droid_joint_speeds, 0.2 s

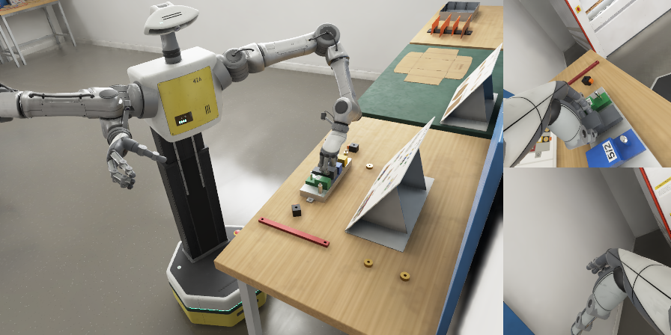R joints -53 114 68 144 -152 70 -12, 529 -323 434, 85 42 -31, 48 -86 17, 104, tips 9 -10 133, 25 112 135, 7 113 135, -11 113 131. L joints 65 87 -101 102 -38 31 98, 506 338 80, -1 0 -100, -34 94 0, 27, tips 15 -28 134, 26 -71 136, 7 -71 135, -11 -47 60. Torso joints 808. Base. Camera 1334 -508 935, -70 43 -57, 58 81 -11

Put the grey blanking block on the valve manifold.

[0.00, 0.00, 0.00, 0.00, 0.00, 0.00, 0.00, 0.00, 0.000, 0.000, 0.000, 0.000, 0.000, 0.000, 0.000, 0.000, 0.000, 0.000, 0.000, 0.000, -0.06, -0.03, 0.02, -0.03, 0.03, -0.03, -0.06, 0.88, 0.000, 0.005, 0.000, 0.000, 0.000, 0.000, 0.000, 0.000, 0.000, 0.000, 0.000, 0.000, 0.000, 0.000, 0.000, 0.00]
